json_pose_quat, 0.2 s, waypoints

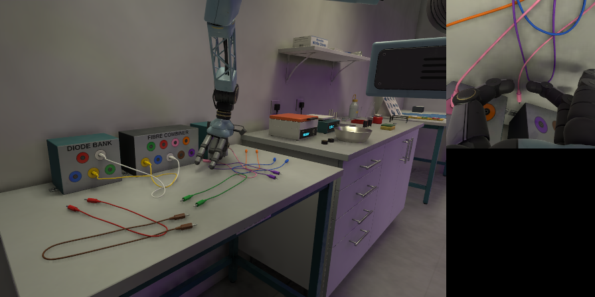R 778 -110 20, 11 6 -99, -30 95 3, 20, tips 0 -23 158, 30 121 160, 0 20 160, -30 125 157. Camera 68 702 330, 62 -74 -24, -76 -65 2
{"arm": {"position": [0.778, -0.110, 0.020], "rotation": [0.057, -0.150, 0.987, 0.022], "gripper": 0.020, "thumb": [0.000, -0.023, 0.158], "index": [0.030, 0.121, 0.160], "middle": [0.000, 0.020, 0.160], "ring": [-0.030, 0.125, 0.157]}}

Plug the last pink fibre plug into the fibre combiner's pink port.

{"arm": {"position": [0.779, -0.112, 0.012], "rotation": [0.058, -0.148, 0.987, 0.028], "gripper": 0.018, "thumb": [0.000, -0.022, 0.158], "index": [0.030, 0.124, 0.157], "middle": [0.000, 0.018, 0.159], "ring": [-0.030, 0.124, 0.158]}}
